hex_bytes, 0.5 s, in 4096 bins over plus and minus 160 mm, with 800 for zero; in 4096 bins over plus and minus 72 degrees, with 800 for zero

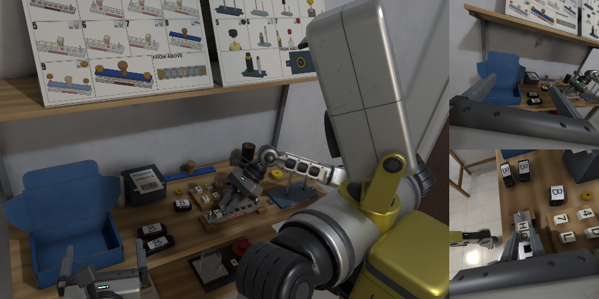R 69 719 829, -56 76 -32, -49 0 87, 23. L -173 512 446, -26 7 96, 97 4 26, 110. Base. Camera 774, 5 52 85, 100 -9 0

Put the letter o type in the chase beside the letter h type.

7BE801851800800800FFF800800800800800800000800800800
